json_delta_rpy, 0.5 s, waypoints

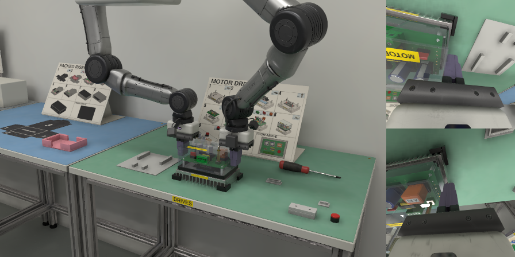R 132 -333 929, 1 -1 -100, 18 -98 1, 0. L 97 -145 928, 1 1 -100, -18 98 1, 0. Base. Camera -798 -924 1349, 74 61 -28, 64 -77 1

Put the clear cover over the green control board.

{"right": {"position": {"x": -1.9, "y": 9.6, "z": 6.7}, "rotation": {"roll": 0.3, "pitch": -0.2, "yaw": 0.1}}, "left": {"position": {"x": 1.0, "y": -5.0, "z": 5.1}, "rotation": {"roll": 0.2, "pitch": 0.0, "yaw": 0.1}}, "base": {"forward": 0.0, "left": 0.1, "turn_left": 0.0}}
